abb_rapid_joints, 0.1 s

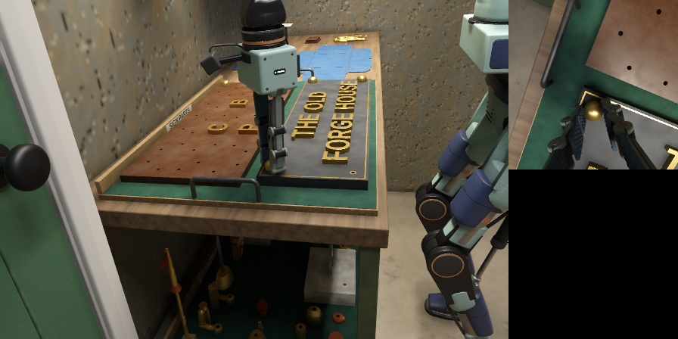R joints -65 66 -39 58 38 67 172, 472 484 905, 1 0 -100, 61 -79 0, 25. Torso joints 397. Base. Camera 318 1086 1202, 26 -85 -46, -96 -25 -9
MoveAbsJ [-65.2,65.7,-38.8,58.2,38.1,66.9,172.2], vmax, fine, tool0;
g_MoveTo 24.8;
Set_torso [397.1];
Set_base [0.0,0.0,0.0];

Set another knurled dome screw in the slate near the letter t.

MoveAbsJ [-66.2,66.4,-41.0,58.4,39.9,67.4,172.4], vmax, fine, tool0;
g_MoveTo 15.7;
Set_torso [395.9];
Set_base [0.0,0.1,0.0];
